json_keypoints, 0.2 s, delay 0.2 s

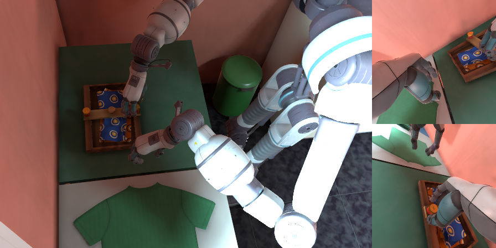R 557 -82 74, 0 0 -100, 57 82 0, 43, tips 21 26 153, 34 90 155, 9 90 154. L 534 169 134, -1 0 -100, -100 -9 1, 43, tips 21 -27 153, 34 -90 154, 9 -90 154. Base. Camera 619 727 1349, -17 -48 -86, -98 16 11
{"right": {"points": [556.7, -81.9, 193.9, 538.8, -107.6, 73.8, 574.9, -55.8, 74.0], "thumb": [21.1, 26.3, 153.2], "index": [34.2, 89.6, 154.7], "middle": [8.7, 90.1, 154.4]}, "left": {"points": [534.6, 169.3, 254.4, 502.3, 166.6, 134.7, 564.9, 172.2, 134.2], "thumb": [21.1, -26.5, 153.3], "index": [33.8, -89.6, 154.3], "middle": [8.7, -89.9, 154.1]}, "base": [0.0, 0.0, 0.000]}

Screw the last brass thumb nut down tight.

{"right": {"points": [555.9, -81.3, 196.3, 538.9, -104.8, 76.2, 572.6, -56.5, 76.4], "thumb": [21.1, 29.3, 153.2], "index": [33.1, 87.5, 154.7], "middle": [8.7, 89.1, 154.4]}, "left": {"points": [534.0, 169.3, 254.9, 501.6, 166.5, 135.1, 564.7, 172.2, 134.7], "thumb": [21.1, -26.3, 153.3], "middle": [8.6, -89.9, 154.0]}, "base": [0.1, 0.0, 0.000]}
